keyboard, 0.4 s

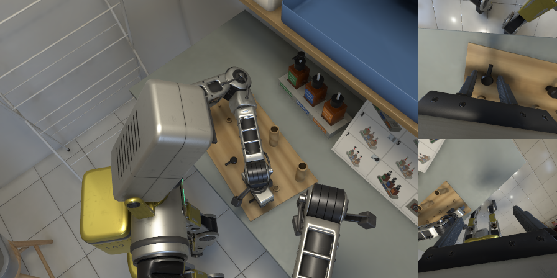R 113 840 202, 0 100 0, 12 0 -99, 110. L 5 1183 410, 0 100 1, -48 -1 88, 44. Base. Camera 2049, -11 88 47, 99 13 0

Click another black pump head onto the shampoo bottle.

L> x40
